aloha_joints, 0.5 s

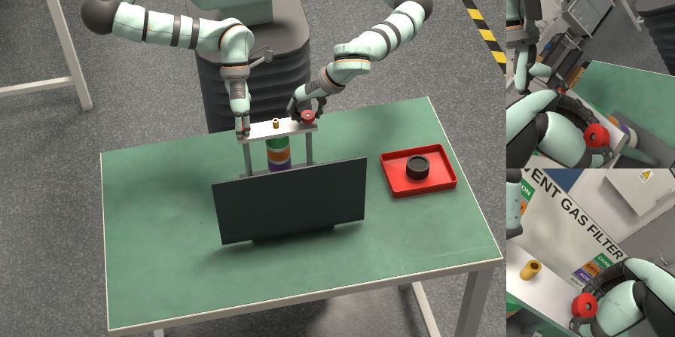R joints 96 46 -91 113 86 -94 131, 479 -78 223, -1 -1 -100, 98 -18 -1, 29, tips 12 19 104, 18 61 105, 3 60 105. L joints 68 41 -50 84 132 -95 -26, 479 71 223, 0 1 -100, 25 97 1, 29, tips 15 -20 104, 19 -61 105, 3 -61 105. Torso joints 341. Base. Camera 1727 -168 1479, -66 5 -75, 17 98 -8
[1.184, 0.714, -0.881, 1.459, 2.302, -1.650, -0.446, 0.35, 0.015, -0.020, 0.104, 0.019, -0.061, 0.105, 0.003, -0.061, 0.105, 1.678, 0.811, -1.582, 1.965, 1.510, -1.645, 2.294, 0.36, 0.012, 0.019, 0.104, 0.018, 0.061, 0.105, 0.003, 0.060, 0.105, 0.341, 0.000, 0.000, 0.000]

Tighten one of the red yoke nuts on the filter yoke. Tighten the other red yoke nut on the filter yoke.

[1.177, 0.879, -1.010, 1.932, 1.456, -1.359, 0.986, 0.44, 0.014, -0.016, 0.104, 0.018, -0.064, 0.105, 0.003, -0.064, 0.106, 1.455, 1.017, -1.388, 1.874, 1.675, -0.918, 0.526, 0.46, 0.013, 0.014, 0.104, 0.018, 0.064, 0.105, 0.003, 0.064, 0.105, 0.341, 0.000, 0.000, 0.000]
